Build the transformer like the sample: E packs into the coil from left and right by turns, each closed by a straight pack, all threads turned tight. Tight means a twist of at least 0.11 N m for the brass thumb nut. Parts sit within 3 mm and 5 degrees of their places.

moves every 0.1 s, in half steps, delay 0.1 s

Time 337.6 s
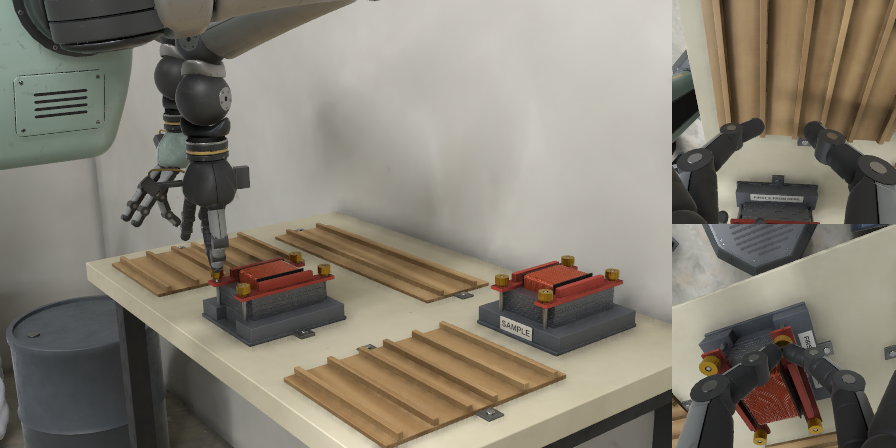C516 R453595550500600500488500599001t500489645i523603629m500507646r477603629e511493518 L434592606500600500583500555033t500526645i523398629m500475647r477398629e386488650

R504506498500570500500m500514504
Rm500513505
R504504498501506498500m500510505
Rt500499500m500507504
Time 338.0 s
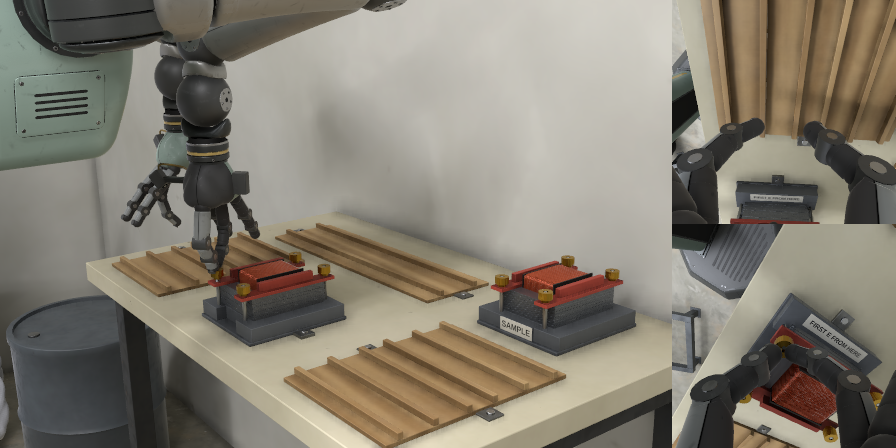C516 R453595550500600500529500596002t500489645i523603629m500508645r477603629e512495518 L434592606500600500583500555033t500526645i523398629m500475647r477398629e386488650

Rm500505504
R504504498m500504504
R502496497m500503504e500490500
R503488495498494499500m500505504e496470502
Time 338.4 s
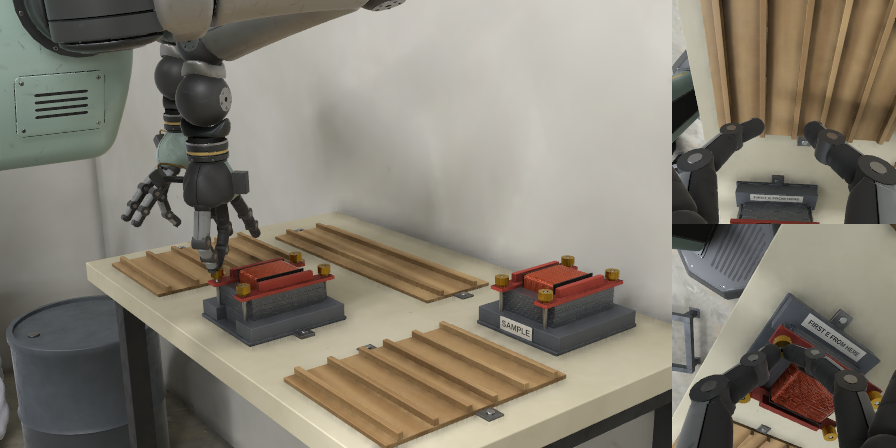C516 R453595550500600500529500596001t500488645i523603629m500507646r477603629e511494518 L434592606500600500583500555033t500526645i523398629m500475647r477398629e386488650

R500488496498454499500t500501500m500506503e491458506
R498494496500410500500m500501499e490464505
R498498496500390500500m500498498
R498500496500384500500m500497497
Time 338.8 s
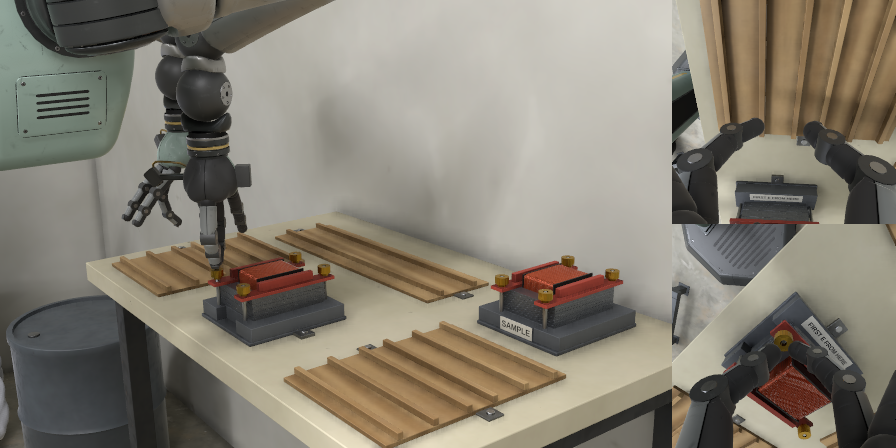C516 R453593550500600500485500599004t500489645i523603629m500511649r477603629e510487519 L434592606500600500583500555033t500526645i523398629m500475647r477398629e385488650

R499498497500384500500
R499498497500384500500m500499499
R500498496501382498500
R499500494501384498500
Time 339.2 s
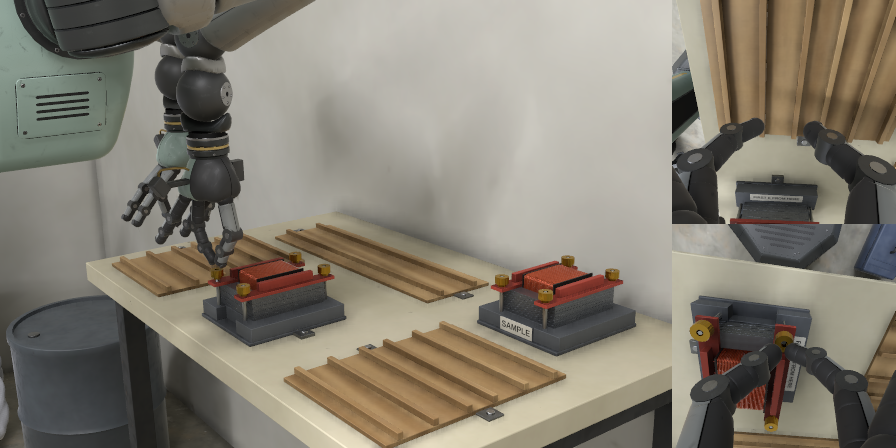C516 R453593550500600500415500553002t500489645i523603629m500508647r477603629e508483519 L434592606500600500583500555033t500526645i523398629m500475647r477398629e385488650

R498500496500384500500
R499500497500384500500e490478505
R501498498501382498500
R499498497501384498500
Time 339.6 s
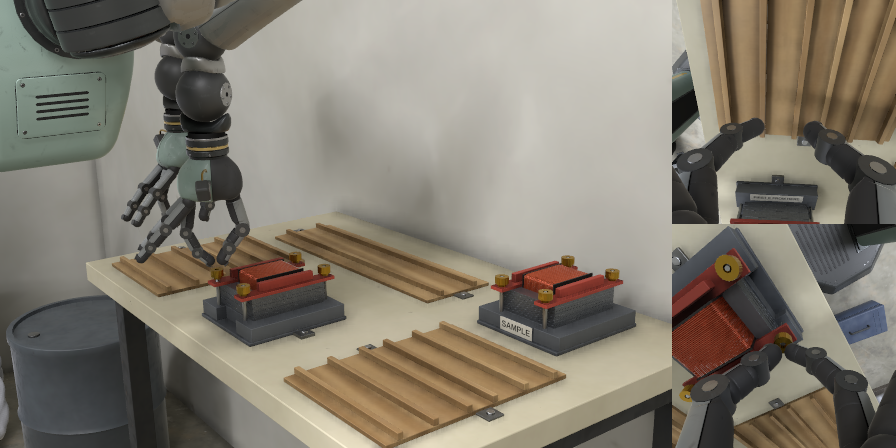C516 R453593550500600500405500469002t500489645i523603629m500508647r477603629e506479521 L434592606500600500583500555033t500526645i523398629m500475647r477398629e386488650

R500500496500384500500e489478503
R500500496498384499500
R499498497500382500500
R499498497500384500500e488478504
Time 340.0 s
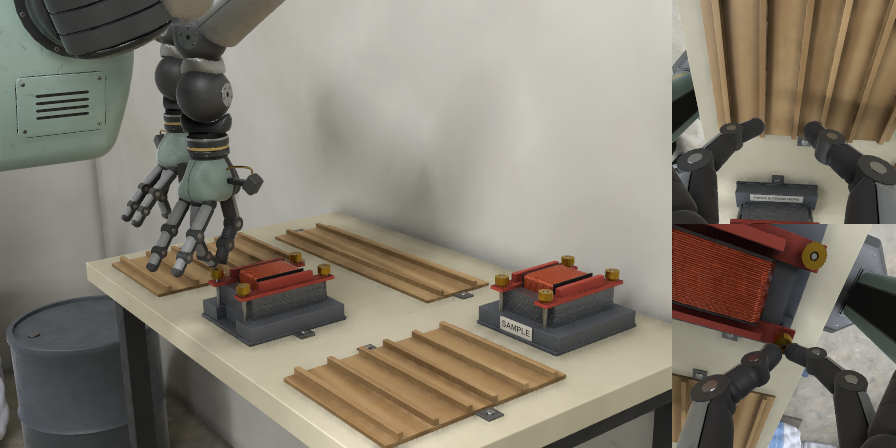C516 R453593549500600499463500407002t500489645i523603629m500508647r477603629e503474522 L434592606500600500583500555033t500526645i523398629m500475647r477398629e385488650

R500500496500384500500
R499500497500384500500
R499500497500384500500e482476505
R499498497500386500500
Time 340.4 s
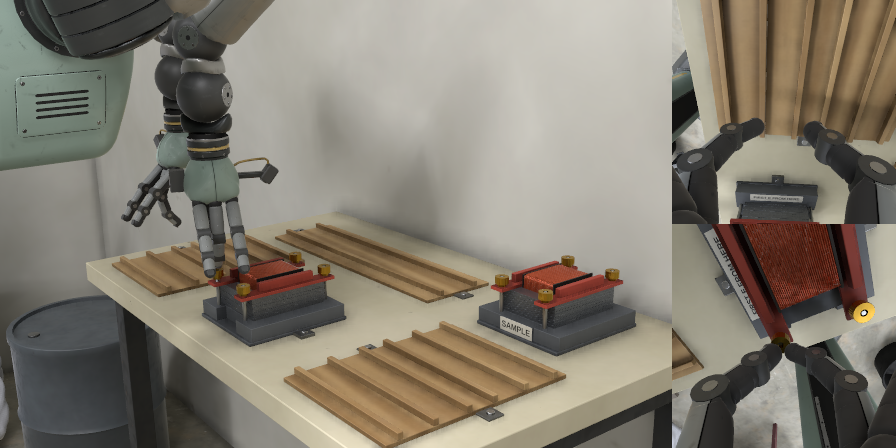C516 R453593550500600499546500411002t500489645i523603629m500508647r477603629e500469523 L434592606500600500583500555033t500526645i523398629m500475647r477398629e386488650

R499498497500382500500
R499498497500384500500e480476506
R499500497500384500500
R499500497500384500500
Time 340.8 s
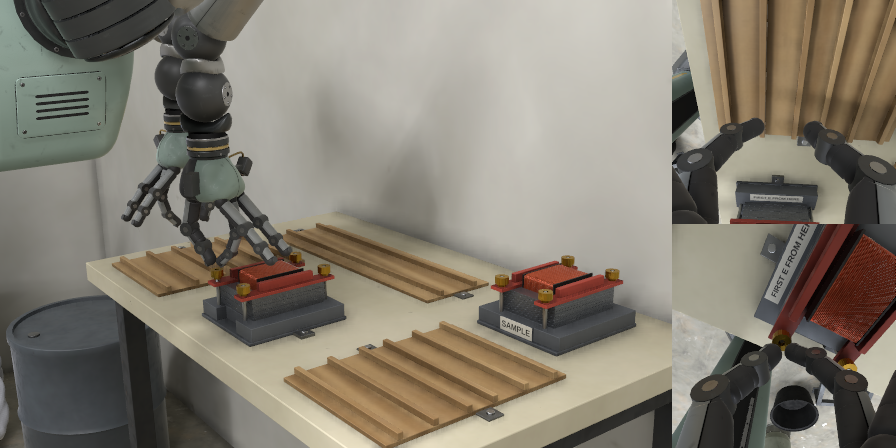C516 R453593550501600499598499478002t500489645i523603629m500508647r477603629e495464525 L434592606500600500583500555033t500526645i523398629m500475647r477398629e385488650

R499498497500384500500e492490502
R499498497500384500500
R499500497500384500500
R499502497500392500500e480482506
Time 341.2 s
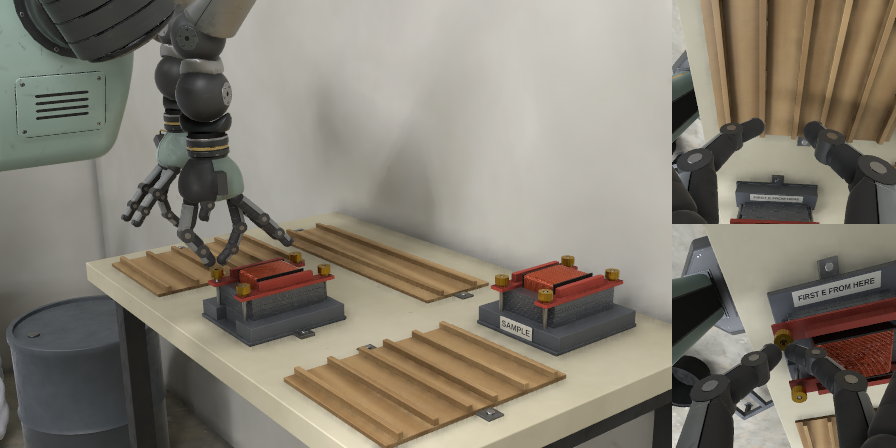C516 R453593550501600500580500560002t500489645i523603629m500508647r477603629e492461526 L434592606500600500583500555033t500526645i523398629m500475647r477398629e386488650

R499508497500432500500
R499516497500482500500
R499512497502544501500e535540496
R499508494501592503500e551550487
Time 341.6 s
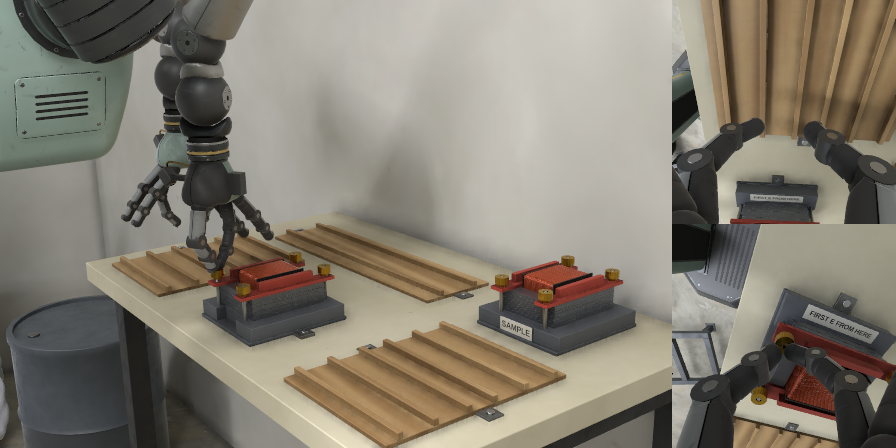C516 R453595550501600500554499584000t500489645i523603629m500507645r477603629e493463526 L434592606500600500583500555033t500526645i523398629m500475647r477398629e386488650

R499508494499614502500t500499500m500503503
R499508494500618500500
R499508494500620500500
R499508494499618502500m500505504
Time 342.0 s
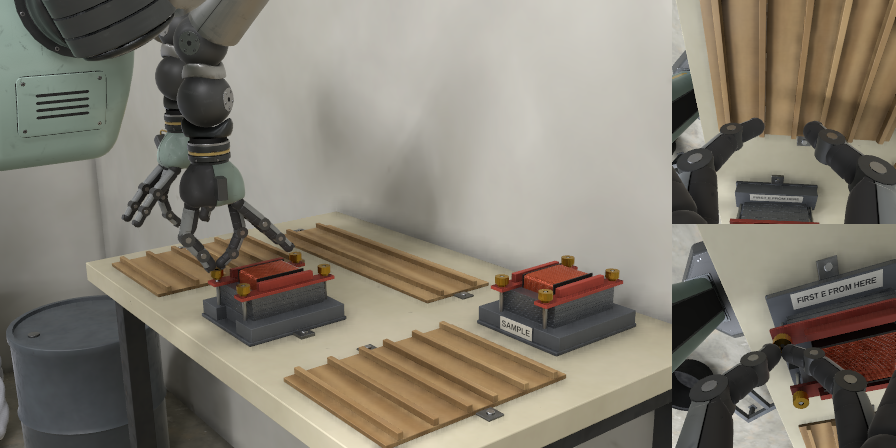C516 R453595550500600500598500518000t500488645i523603629m500506645r477603629e499470524 L434592606500600500583500555033t500526645i523398629m500475647r477398629e386488650

R499508494499618502500t500501499m500506504e520530494
R498508496500620500500m500508504e515530498
R498508496500620500500e517532496
R499508497500618500500e518532495
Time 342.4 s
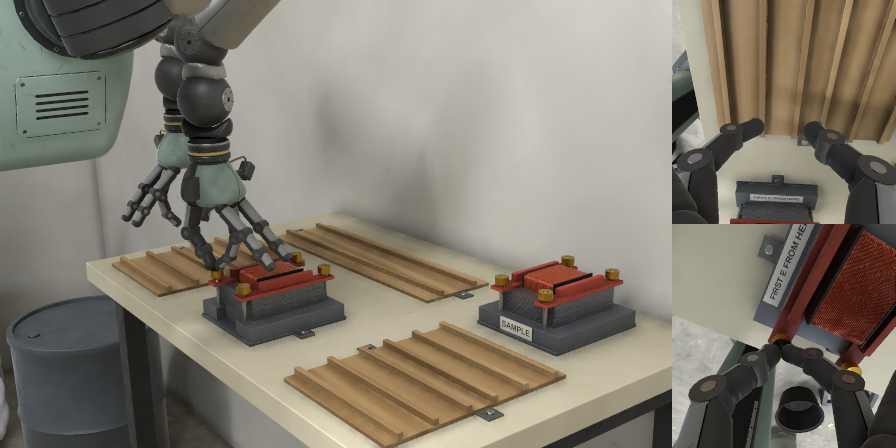C516 R453595550500600500578500437000t500488645i523603629m500505645r477603629e503475523 L434592606500600500583500555033t500526645i523398629m500475647r477398629e386488650

R499508497500618500500t500500501m500505502e518532495
R499508497500618500500m500508503e514532497
R499506497502620501500m500511504e516530493
R499506497502618501500m500513505
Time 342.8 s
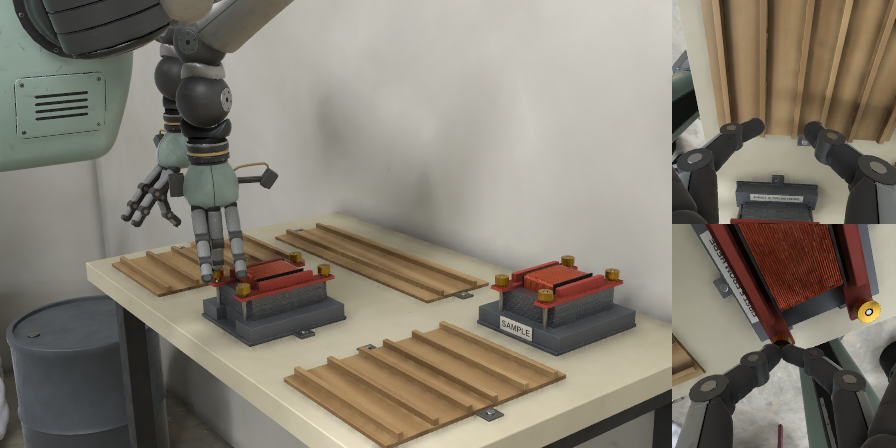C516 R453595550500600500502500400000t500489645i523603629m500506645r477603629e506480521 L434592606500600500583500555033t500526645i523398629m500475647r477398629e385488650

R499506497500620500500m500513505
R499508497499620502500t500499501
R499508497499618502500
R498508496500618500500t500499500m500510505e509526496
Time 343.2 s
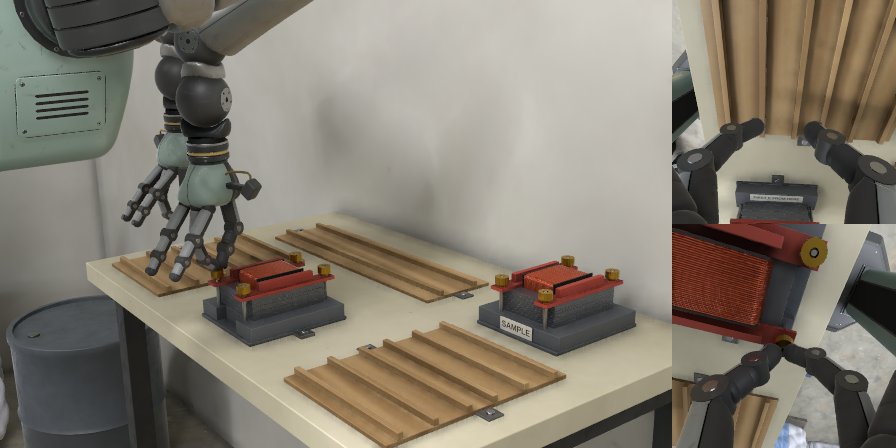C516 R453595550500600500425500434001t500489645i523603629m500507645r477603629e509486520 L434592606500600500583500555033t500526645i523398629m500475647r477398629e386488650

R498508496500618500500t500499499e502512501
R499508497500620500500m500509504e503514499
R501508498500620500500t500500498e507520497
R501508498500620500500t500500499
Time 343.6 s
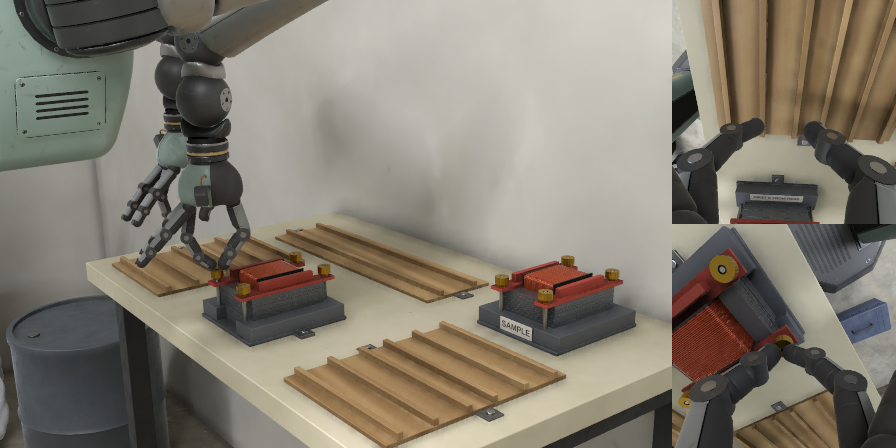C516 R453595550500600499401500514001t500488645i523603629m500506645r477603629e509488519 L434592606500600500583500555033t500526645i523398629m500475647r477398629e385488650

R501506498502618501500t500501500
R501506498500618500500m500509505
R501506498500618500500m500508504e504518498
R501506498500620500500e500510500
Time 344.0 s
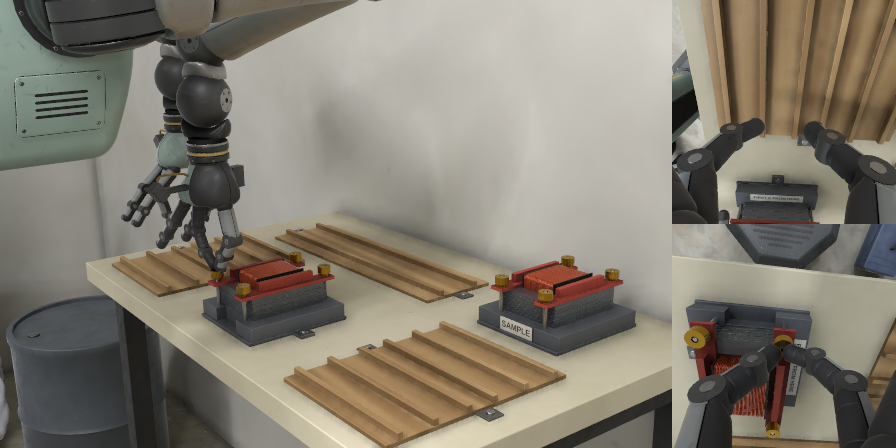C516 R453595550500600500447500585000t500489644i523603629m500507645r477603629e511493518 L434592606500600500583500555033t500526645i523398629m500475647r477398629e386488650

R502508497500620500500
R504508498500612500500e506524494
R502506497500570500500e505516496
R502506497500528500500t500500501
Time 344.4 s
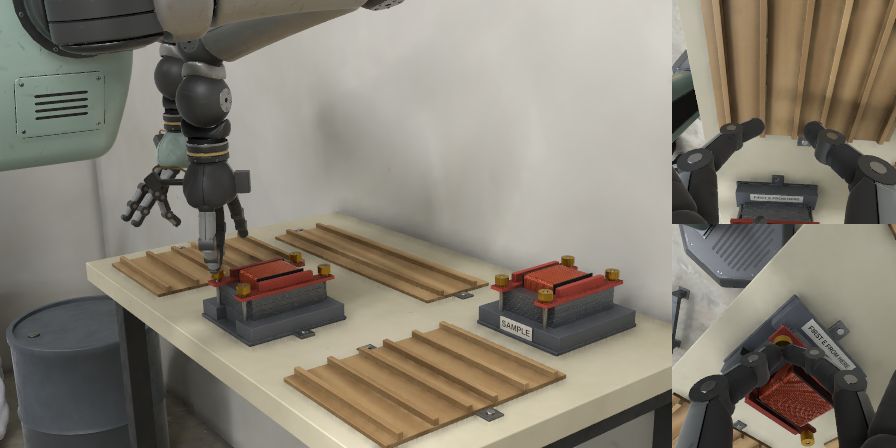C516 R453595550500600500524500597000t500489644i523603629m500506645r477603629e512495518 L434593606500600500583500555033t500526645i523398629m500475647r477398629e385488650

hold
Rm500509504
R502506497
R502496497t500499500e500488500
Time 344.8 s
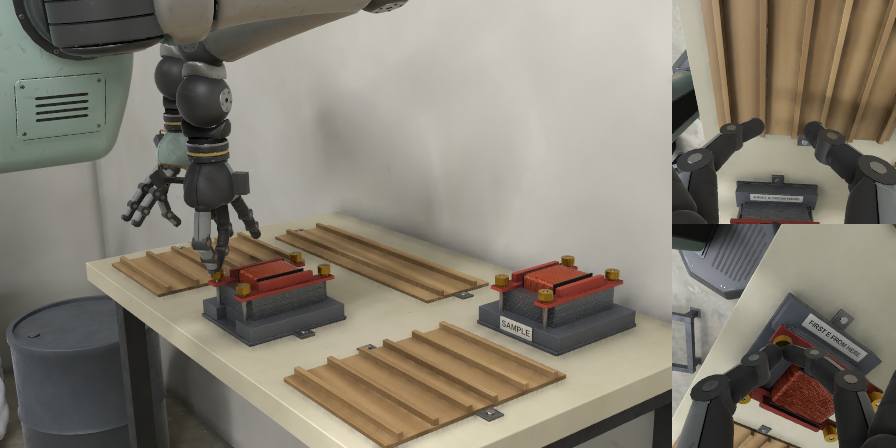C516 R453595550500600500529500596000t500489645i523603629m500507645r477603629e512496518 L434592606500600500583500555033t500526645i523398629m500475647r477398629e385488650

R502488497500494500500e493468503
R501490498500454500500m500508504e489456507
R499494494499410497500m500498500e490464508
R498496496501388498500m500494498
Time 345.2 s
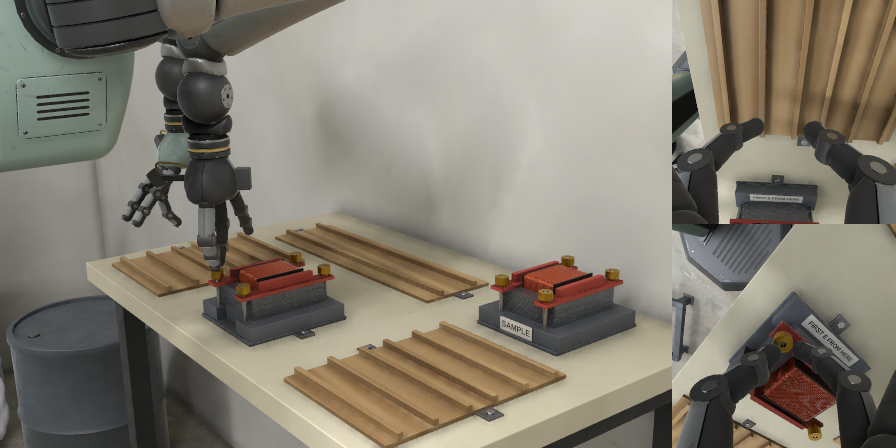C516 R453593550500600500496500600009t500488645i523603629m500515650r477603629e510488519 L434592606500600500583500555033t500526645i523398629m500475647r477398629e385488650

R498500496500384500500m500493497e493478503
R500500496500382500500e498488499
R500498496500384500500
R499498497500384500500
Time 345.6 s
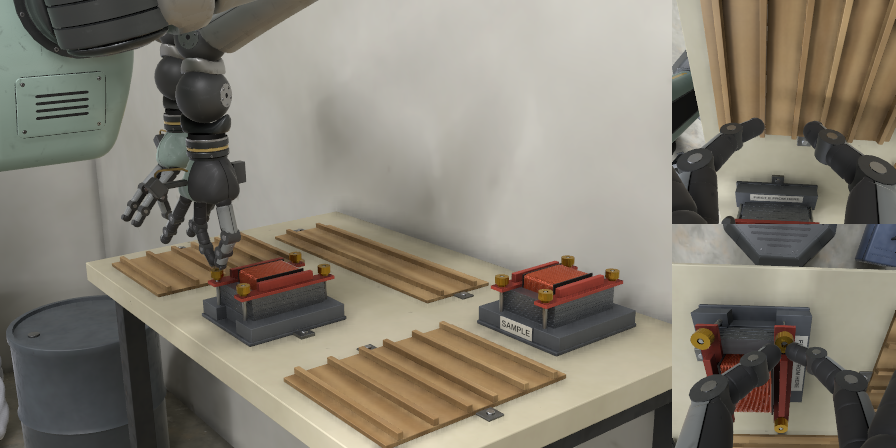C516 R453594550500600500421500561003t500488645i523603629m500509647r477603629e509485519 L434592606500600500583500555033t500526645i523398629m500475647r477398629e385488650

R499500497501384498500
R498500496501384498500e489478507
R498500496498384499500
R500498496498384499500
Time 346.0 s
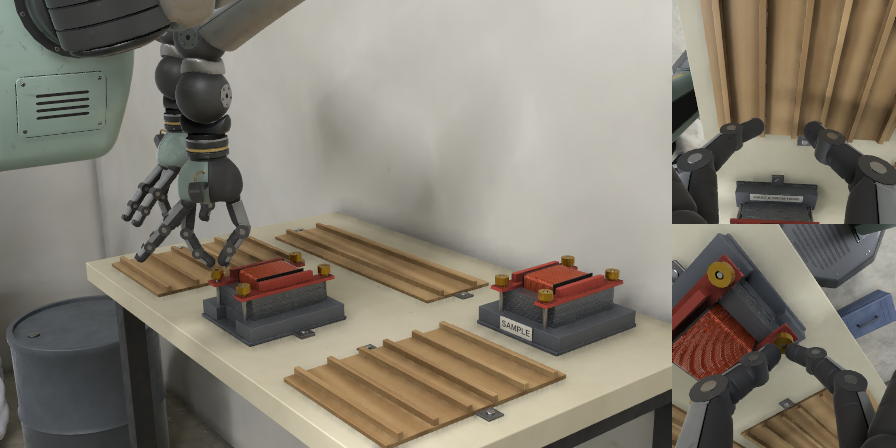C516 R453594549500600499402500479003t500488645i523603629m500509647r477603629e507480521 L434592606500600500583500555033t500526645i523398629m500475647r477398629e385488650

R499498497500384500500e488476504
R500500496500382500500
R500500496500384500500
R499498497500386500500e488476504
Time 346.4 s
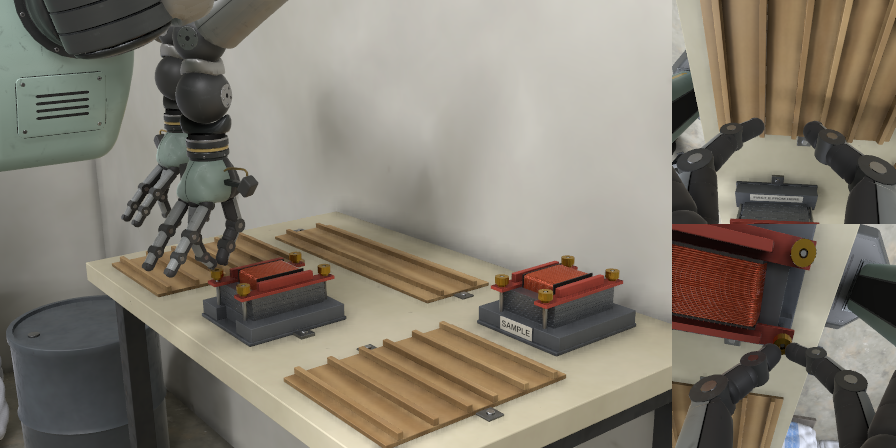C516 R453594549500600499452499412003t500488645i523603629m500509647r477603629e504476522 L434592606500600500583500555033t500526645i523398629m500475647r477398629e385488650

R499498497500384500500
R501500498500384500500
R500500496500382500500e485476505
R499498497502384501500
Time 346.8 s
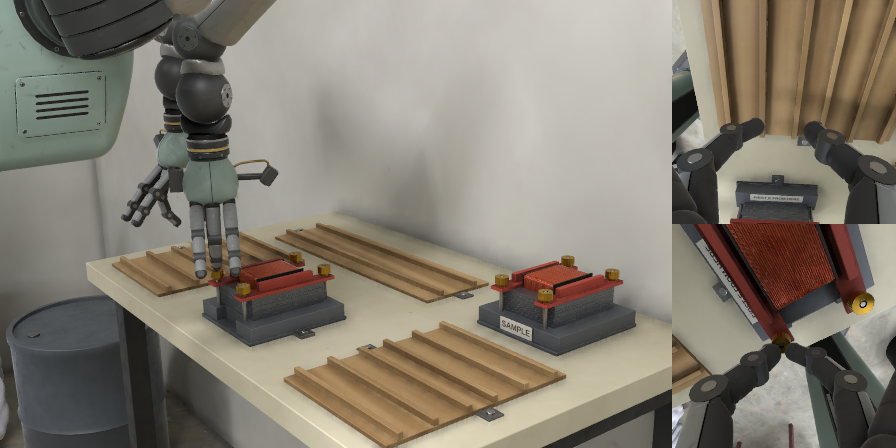C516 R453594549500600499537499407003t500488645i523603629m500509647r477603629e501471523 L434592606500600500583500555033t500526645i523398629m500475647r477398629e385488650

R499498497500384500500e482476505
R499500497500384500500
R499500497500386500500e480476506
R501498498500386500500
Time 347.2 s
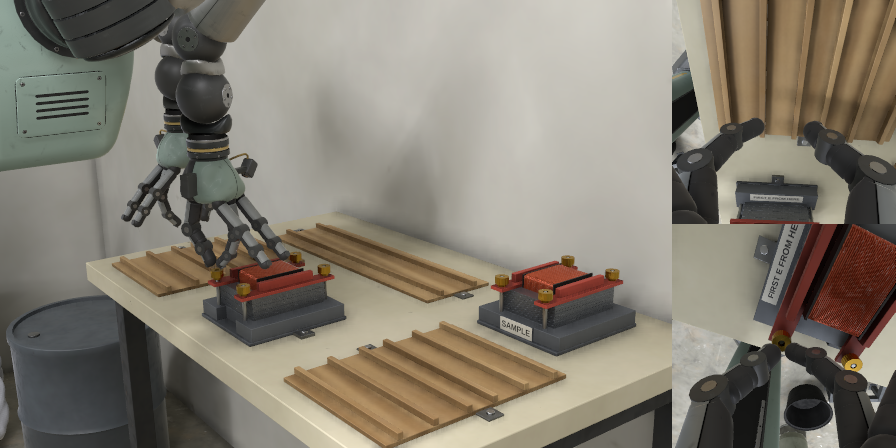C516 R453594550500600499594500467003t500488645i523603629m500509647r477603629e496466525 L434592606500600500583500555033t500526645i523398629m500475647r477398629e386488650

R499498497500382500500e489488503
R499500497500384500500e503502499
R499500497502384501500e509508496
R499498497502386501500
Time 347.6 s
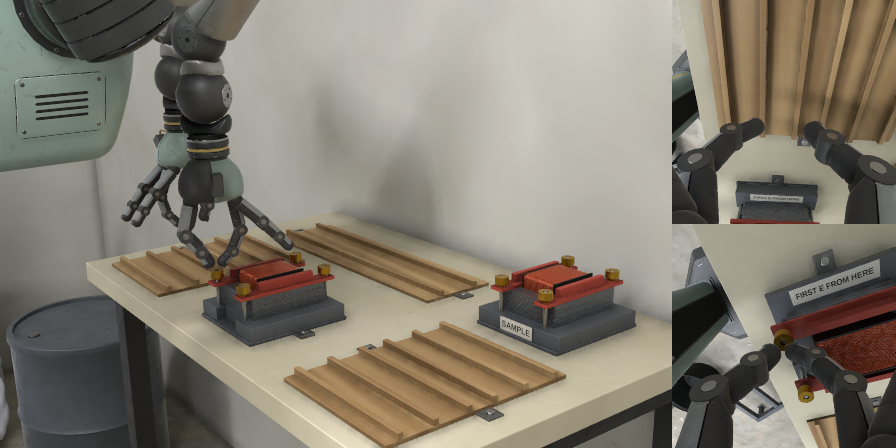C516 R453594550500600500585500552003t500488645i523603629m500509647r477603629e495464525 L434592606500600500583500555033t500526645i523398629m500475647r477398629e386488650

R499500497500394500500
R499510497500432500500
R498518499500484500500
R498514499500544500500
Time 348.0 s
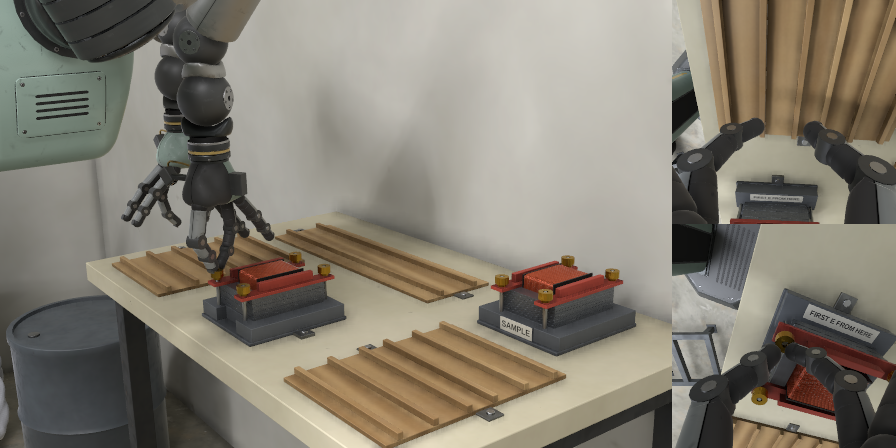C516 R454595550500600500551500586001t500488645i523603629m500507645r477603629e494464526 L434592606500600500583500555033t500526645i523398629m500475647r477398629e385488650

R497510493500592500500
R497508493500612500500t500501500m500504503
R496508495499618502500t500502500m500504504
R498508496501620503500e523532493
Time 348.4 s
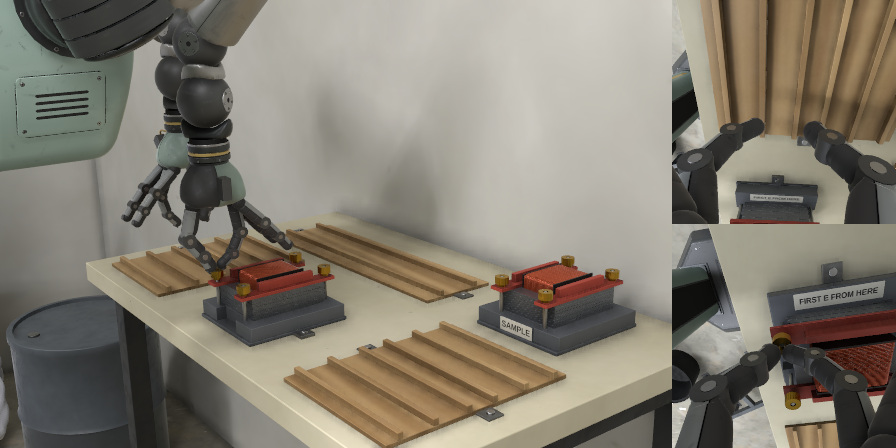C516 R453595550501600500596500529000t500488645i523603629m500506645r477603629e498469525 L434592606500600500583500555033t500526645i523398629m500475647r477398629e386488650

R498508496502618501500t500503500e519530496
R498510496500618500500t500502499m500506504e518532497
R498510496499618502500m500508504e519534496
R498510499499620502500
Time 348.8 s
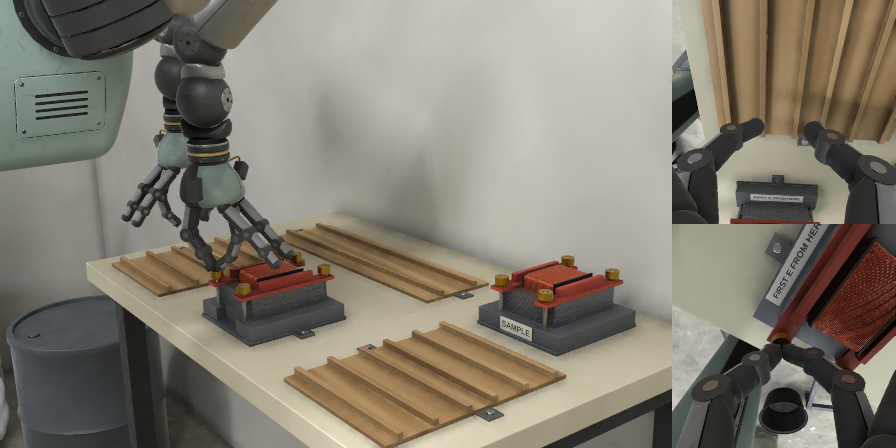C516 R453595549500600500584500446000t500490645i523603629m500506646r477603629e502473523 L434592606500600500583500555033t500526645i523398629m500475647r477398629e385488650

R498510499500620500500t500499500m500503501
R499510497500620500500m500506502
R499510497502618501500m500508503
R499508497502620501500t500498501m500510505e513530494
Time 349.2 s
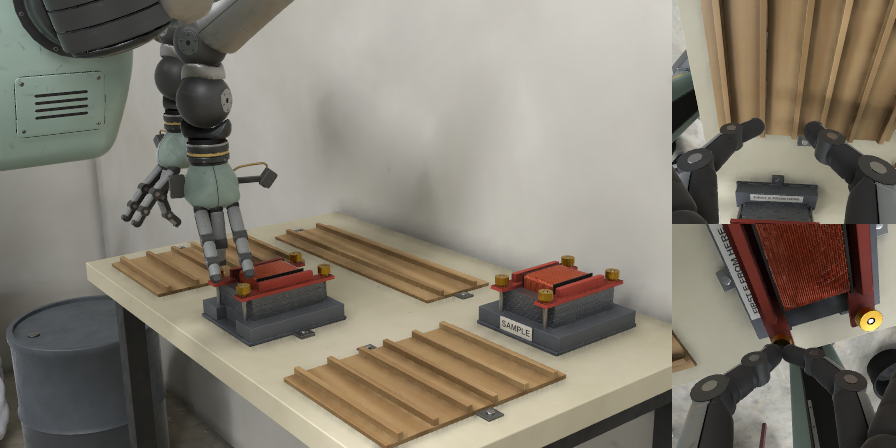C516 R453595549500600500513500401000t500490644i523603629m500506645r477603629e506480521 L434592606500600500583500555033t500526645i523398629m500475647r477398629e386488650

R501508498500620500500m500509504e508526498
R501508498500620500500t500496502m500508505e512530496
R501508498500618500500m500507504e512532496
R502508497500620500500t500496502m500506504e509532496
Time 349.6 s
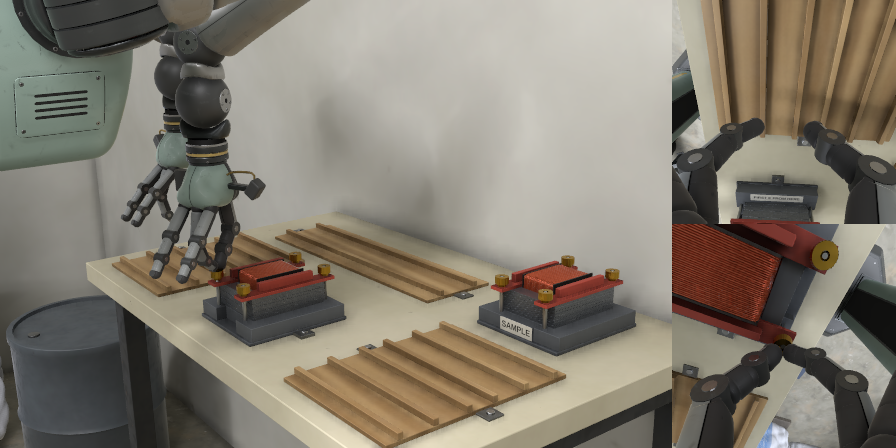C516 R453595550500600500432500426001t500488645i523603629m500507645r477603629e508484520 L434592606500600500583500555033t500526645i523398629m500475647r477398629e386488650

R502508497500618500500e510532495
R502508497500620500500e507520497
R501508498500620500500e503516499
R501508498500620500500e507520497
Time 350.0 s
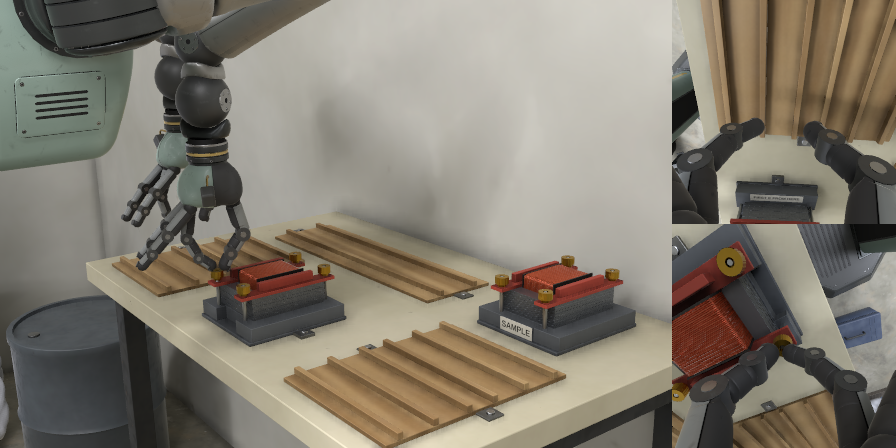C516 R453595550500600500400500504002t500486646i523603629m500506645r477603629e509488520 L434592606500600500583500555033t500526645i523398629m500475647r477398629e386488650

R502508497500620500500e508528495
R502508497500618500500e508530495
R502508497500618500500e509532494
R502510497500620500500e504518498
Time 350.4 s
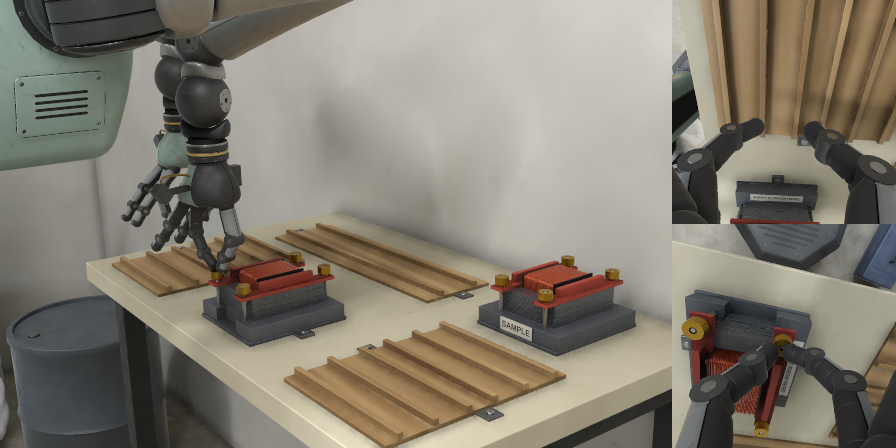C516 R453595550500600500438500578002t500486646i523603629m500506645r477603629e511493519 L434592606500600500583500555033t500526645i523398629m500475647r477398629e386488650

R502508497500620500500e504512498
R502508497500620500500e504516498
R502508497500610500500
R502508497500570500500
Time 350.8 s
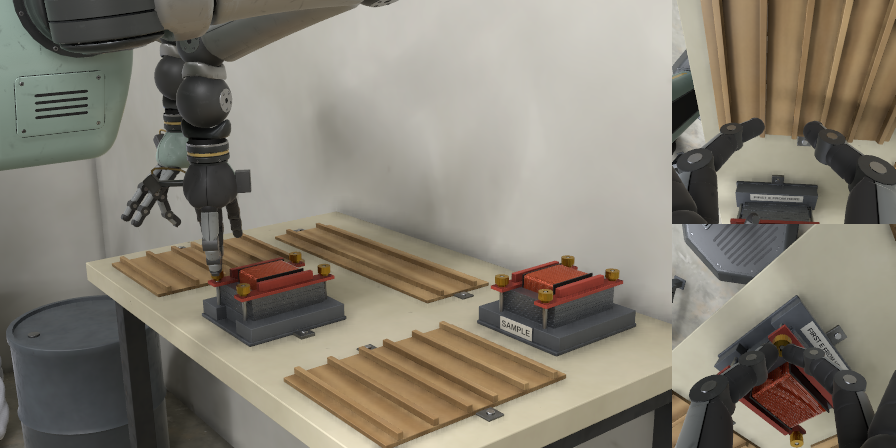C516 R453595550500600500518500598002t500486647i523603629m500506645r477603629e511495518 L434592606500600500583500555033t500526645i523398629m500475647r477398629e386488650

R500508496
R500508496500506500500
hold
R500506496
R500498496e500488500
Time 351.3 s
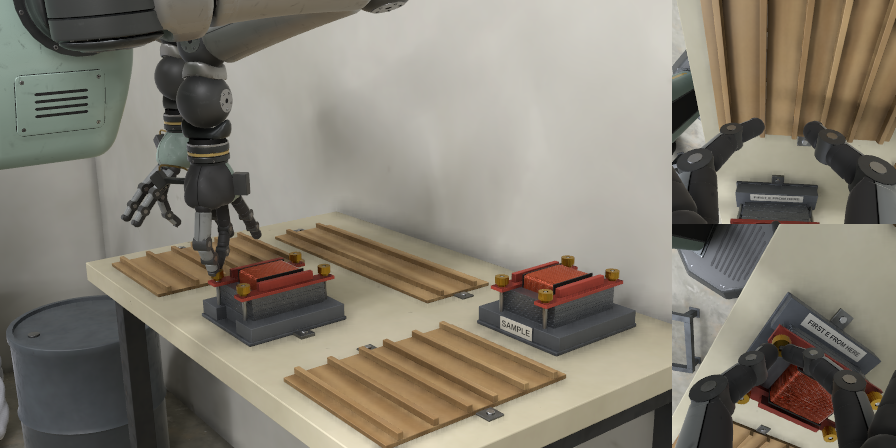C516 R453595550500600500529500596002t500486647i523603629m500506645r477603629e512496518 L434592606500600500583500555033t500526645i523398629m500475647r477398629e386488650

R500490496500494500500e493470503
R500490496500454500500t500504498m500503501e490458505
R499494494498410499500m500499499e491464506
R498498496500390500500t500503498m500497498
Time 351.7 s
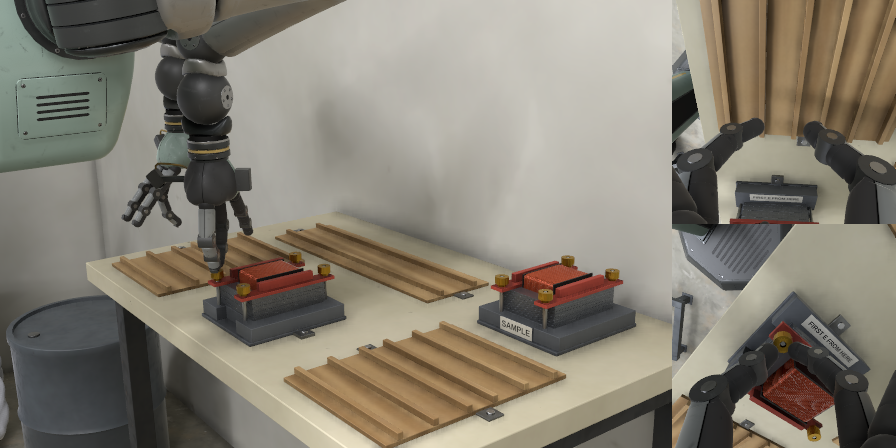C516 R453594550500600500495500600005t500488646i523603629m500510648r477603629e510488519 L434592606500600500583500555033t500526645i523398629m500475647r477398629e385488650

R498500496500384500500m500498499e492480505
R499498497501384498500e496488502
R499498497501382498500
R499500494500386500500
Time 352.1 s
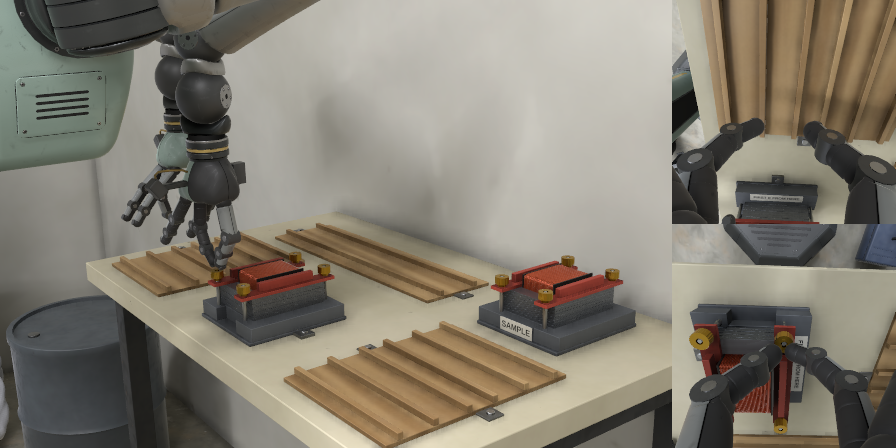C516 R453594550500600500421500561002t500489645i523603629m500508647r477603629e509485520 L434592606500600500583500555033t500526645i523398629m500475647r477398629e385488650

R500500496500384500500
R499498497500384500500e491476504
R499498497499386497500
R500500496499384497500
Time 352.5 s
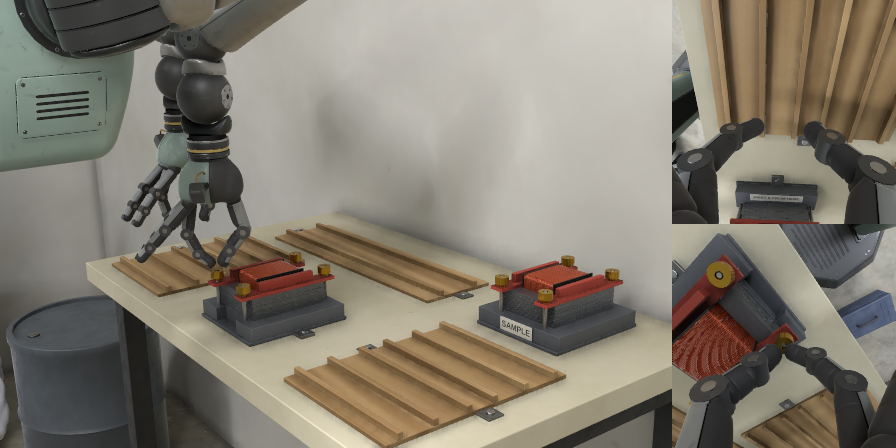C516 R453594550500600500402500479001t500489644i523603629m500508647r477603629e507481521 L434592606500600500583500555033t500526645i523398629m500475647r477398629e385488650

R498500496500384500500e491476504
R500500496500384500500
R500498496500384500500
R499498497500384500500e488476504
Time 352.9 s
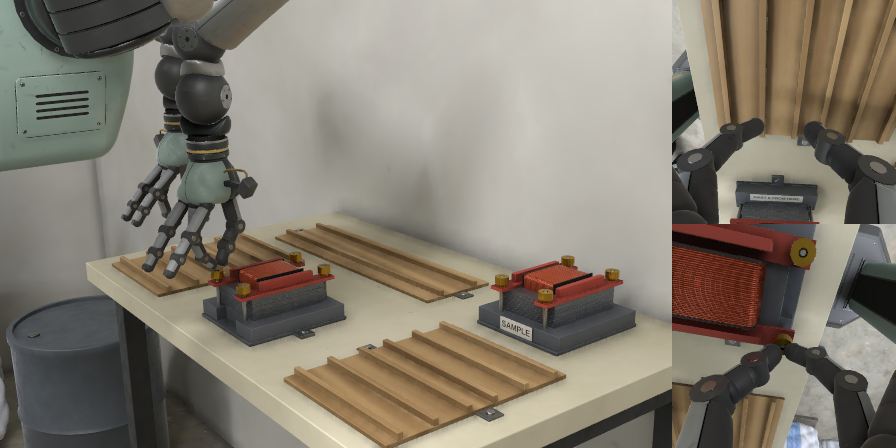C516 R453594549500600500452500412001t500489644i523603629m500508647r477603629e504476522 L434592606500600500583500555033t500526645i523398629m500475647r477398629e385488650

R499500497500384500500
R499500497500384500500
R499500497500382500500e482476505
R501498498500384500500
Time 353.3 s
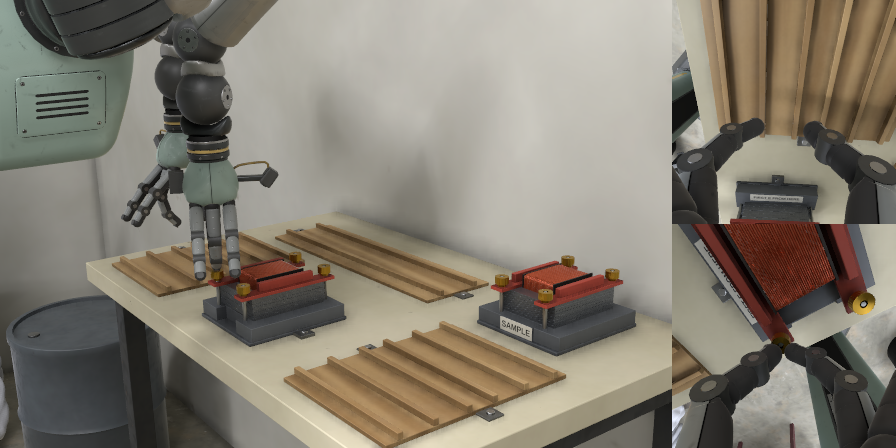C516 R453594549500600500537500407001t500489644i523603629m500508647r477603629e500471523 L434592606500600500583500555033t500526645i523398629m500475647r477398629e385488650

R502498497500386500500
R499498497500384500500e482476505
R499500497500384500500
R499500497500382500500
